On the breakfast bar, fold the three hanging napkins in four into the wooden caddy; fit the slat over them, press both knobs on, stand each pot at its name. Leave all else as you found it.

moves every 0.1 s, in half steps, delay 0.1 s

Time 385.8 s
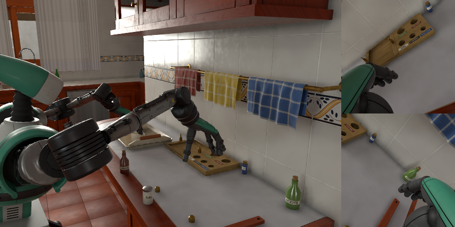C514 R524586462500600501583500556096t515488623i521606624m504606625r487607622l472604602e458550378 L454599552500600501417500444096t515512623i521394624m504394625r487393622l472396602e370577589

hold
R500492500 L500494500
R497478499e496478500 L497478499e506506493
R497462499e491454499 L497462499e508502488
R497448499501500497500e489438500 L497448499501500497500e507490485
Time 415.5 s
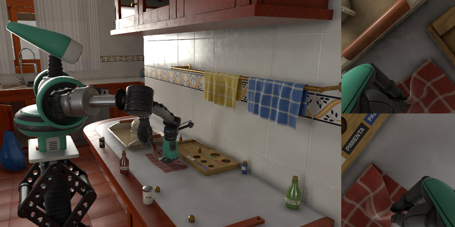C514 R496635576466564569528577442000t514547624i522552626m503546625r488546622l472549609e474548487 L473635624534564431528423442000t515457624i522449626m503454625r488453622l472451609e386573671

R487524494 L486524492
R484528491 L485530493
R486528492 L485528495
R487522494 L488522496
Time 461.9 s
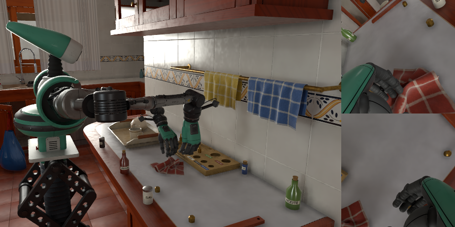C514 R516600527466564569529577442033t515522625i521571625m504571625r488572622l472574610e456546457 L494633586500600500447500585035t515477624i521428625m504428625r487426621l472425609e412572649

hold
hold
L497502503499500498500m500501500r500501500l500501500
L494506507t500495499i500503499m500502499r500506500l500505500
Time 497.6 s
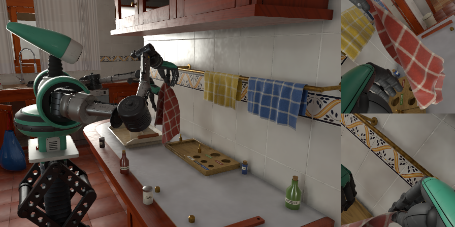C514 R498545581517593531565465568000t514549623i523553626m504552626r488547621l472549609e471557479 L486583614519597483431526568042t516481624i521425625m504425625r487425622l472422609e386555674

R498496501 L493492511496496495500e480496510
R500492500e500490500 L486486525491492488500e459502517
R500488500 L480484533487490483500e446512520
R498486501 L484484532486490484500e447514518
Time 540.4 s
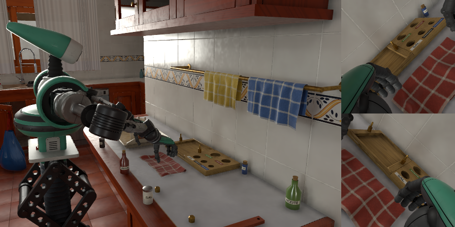C514 R493627560506598518568483572054t515512625i521581625m504581625r488581622l472584610e454558455 L467627609518598494402517490054t515487624i521419625m504419625r487419622l472417609e378575673

R515464449505478507500t500502500i500498500m500498500r500498500l500500499 L522500485506530504500m500502500
R518458444507476508500t500504500i500497500l500498499 L525498482506532504500t501495500i500502500m500501500r500501500
R518460446507476508500t501511499i500494500m500496500r500497500l500497500 L525498482507534506500t500498500m500502500r500502500l500501500
R517462449505478507500t500501500i500499500m500499500r500498500 L525500482507534506500t500495500i500502500
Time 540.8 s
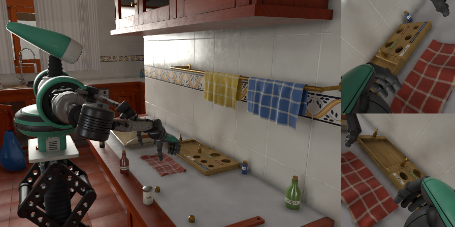C514 R495620551499598522558483579049t515515625i521579625m504580625r488580622l472582609e445556448 L471627606513599495401514510051t515486624i521420625m504420625r487419622l472418609e382573673

R515464454505480507500t500506499i500496500m500497500r500497500l500497500 L525498482506534504500t500500501m500502500r500502500l500502500
R511468460505480509500t499496500i501500500 L525498482503534503500t500497500i500502500m500501500
R510474464503480509500t500499500i500499500m500497500r500498500l500498500 L523498481503532503500t500501500i500501500e532478488
R510478471503482507500 L523500481504532505500m500501500
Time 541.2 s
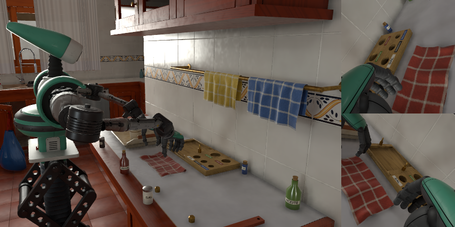C514 R498613541491596525547482587039t515521624i521575625m504577625r488577622l472578609e440556444 L476627602508600496407509534046t515483625i521422625m504422625r487422622l472419609e388569671

R510480475502484506500i500499500m500498500r500499500l500499500 L523500481503532503500
R509484478503486507500t500504500i500497500m500499500r500499500 L523506481503534503500
R507486478503486507500t500501500i500498500m500499500r500498500l500499500 L523512481503534503500
R506488481502488506500t500504500i500498500m500499500r500499500 L523520481503534503500
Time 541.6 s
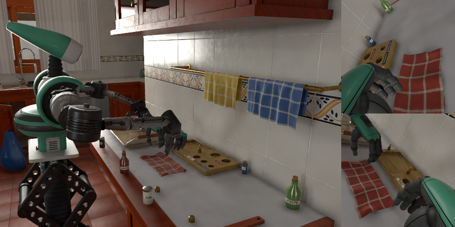C514 R500609535483595525537482591039t515520624i521574625m504574625r488575622l472577609e440555444 L481628598505600498417505556046t515484625i521423625m504423625r487422622l472420609e395566667

R506488483502488506500t500499500m499500500r500499500l500499500 L522526479503534503500
R507488485502488506500m500499500r500499500l500499500 L520532480503534501500
R505490485500488506500t500499500m500501500l500498500 L520536480503534501500
R505492490500490506500m500498500r500499500 L520540480503534501500
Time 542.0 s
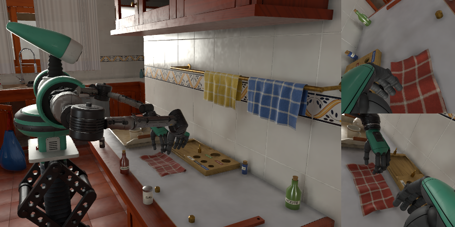C514 R501606531477594525529482594037t515521624i521572625m504574625r488574622l472576609e442555445 L485633594502600499433502574046t515484625i521423625m504423625r487422622l472420609e403569661

R504494492502492506500t500501500m500499500 L520540480501534502500
R500496496501494504500 L513532484501526502500
R499500498 L507520489500516500500
L502506495
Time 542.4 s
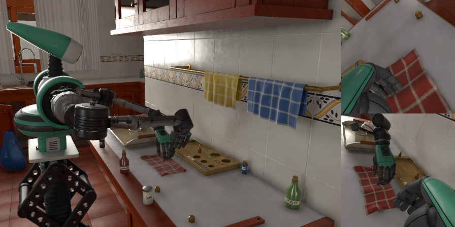C514 R501605530472593525524482595036t515521624i521572625m504573625r488573622l472575609e444555447 L489641590499600500452499588046t515484625i521423625m504423625r487422622l472420609e409576652

Le504494499
L500500500500500500500
hold
hold
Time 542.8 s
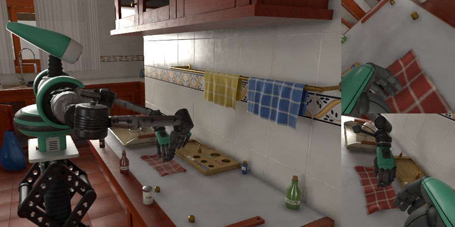C514 R501605530472593524524482596036t515521624i521572625m504573625r488573622l472575609e444555447 L490642590500600500454500589046t515484625i521423625m504423625r487422622l472420609e410575651

L498510505500496500500
R500498500 L496520508500492500500
L496524508
L499522503
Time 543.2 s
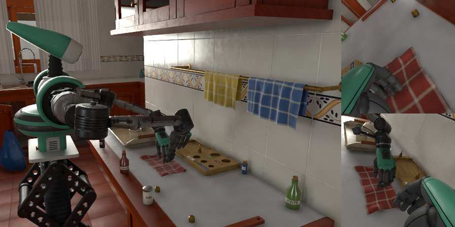C514 R501605530472593524524482596036t515521624i521572625m504573625r488573622l472575609e444555447 L490644590500600500452500588046t515484625i521423625m504423625r487422622l472420609e409576651

L500518500
L500512500
L500508500
hold
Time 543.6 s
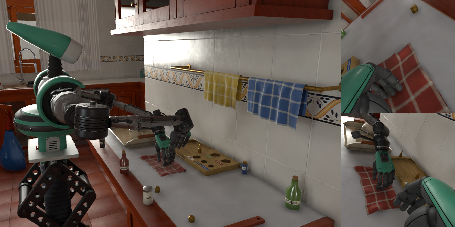C514 R501605530472593524524482596036t515521624i521572625m504573625r488573622l472575609e444555447 L489647591500600500451500587047t515484625i521423625m504423625r487422622l472420609e409578650

Lt500499500
L499508503500500500500
Lt500497500i500503500m500503500r500503500l501502500
Lt500495500i500505500m500505500r500505500l501505500
Lr500505500
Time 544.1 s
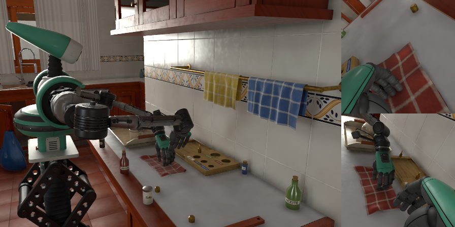C514 R501605530472593524524482596036t515521624i521572625m504573625r488573622l472575609e444555447 L489647591500600501451499587046t515484624i521423625m504423625r487422622l472420609e409578650

Lt500495500i500503500m500503500r500504500l500504500
Lt500495500i500502500
Lt501492499i500503500m500502500r500505500l500505500
L500508500t502479496i500511498m500505499r500505500l500506500
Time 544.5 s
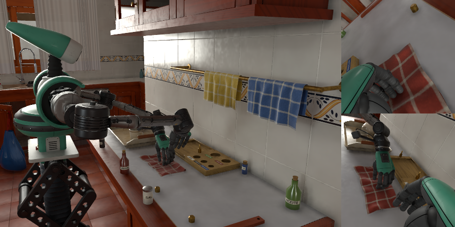C514 R501605530472593524524482596036t515521624i521572625m504573625r488573622l472575609e444555447 L489647591500600501451499587040t515482625i521428625m504428625r487428622l473425609e409578650

Lt503469491i500516496m500509498r500505500l500506500
Lt501479494i500512497r500505500l500505500
Lt500495499i500505500m500505500r500506500l500506500
Lt499506503i500500501r500506500l500506500
